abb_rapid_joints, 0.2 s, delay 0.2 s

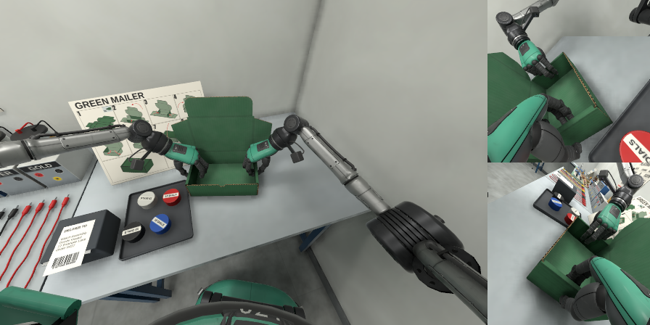R joints 53 13 -47 72 75 -81 -63, 501 25 40, 1 4 -100, -19 98 4, 6, tips 16 38 124, 23 59 124, 5 58 123, -10 44 54, -22 42 51. L joints 88 68 -104 96 124 -48 -73, 462 248 41, 4 -3 -100, -18 98 -4, 36, tips 15 -21 124, 23 -72 125, 6 -73 125, -10 -41 61, -21 -39 60. Torso joints 259. Base. Head 8 42. Camera 125 11 511, 66 10 -74, 14 -99 -2
T_ROB_R: MoveAbsJ [53.5,13.1,-46.7,72.1,74.8,-81.0,-63.3], vmax, fine, tool0;
T_ROB_R: g_MoveTo 5.9;
T_ROB_R: Set_thumb [15.7,37.8,123.8];
T_ROB_R: Set_index [23.3,58.9,123.7];
T_ROB_R: Set_middle [5.4,58.4,123.0];
T_ROB_R: Set_ring [-9.8,43.5,54.5];
T_ROB_R: Set_little [-22.0,42.1,50.7];
T_ROB_L: MoveAbsJ [87.9,68.5,-104.0,96.0,124.0,-47.8,-72.7], vmax, fine, tool0;
T_ROB_L: g_MoveTo 36.2;
T_ROB_L: Set_thumb [15.5,-21.2,124.1];
T_ROB_L: Set_index [23.4,-72.5,125.3];
T_ROB_L: Set_middle [5.8,-72.5,125.1];
T_ROB_L: Set_ring [-9.9,-40.5,60.7];
T_ROB_L: Set_little [-21.2,-38.6,59.7];
Set_torso [258.8];
Set_base [0.0,0.0,0.0];
Set_head [8.0,42.1];

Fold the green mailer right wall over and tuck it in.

T_ROB_R: MoveAbsJ [53.6,12.5,-46.8,69.4,75.1,-81.2,-63.9], vmax, fine, tool0;
T_ROB_R: g_MoveTo 0.0;
T_ROB_R: Set_thumb [16.5,51.2,119.0];
T_ROB_R: Set_index [22.3,55.9,122.7];
T_ROB_R: Set_middle [5.4,55.4,122.0];
T_ROB_R: Set_ring [-9.9,42.3,56.0];
T_ROB_R: Set_little [-21.5,42.1,50.6];
T_ROB_L: MoveAbsJ [85.9,66.7,-104.2,93.0,125.4,-48.0,-74.4], vmax, fine, tool0;
T_ROB_L: g_MoveTo 36.4;
T_ROB_L: Set_thumb [15.4,-21.5,123.7];
T_ROB_L: Set_index [23.3,-72.3,125.3];
T_ROB_L: Set_middle [5.8,-72.6,125.1];
T_ROB_L: Set_ring [-10.6,-41.8,72.0];
T_ROB_L: Set_little [-20.7,-38.6,59.9];
Set_torso [257.5];
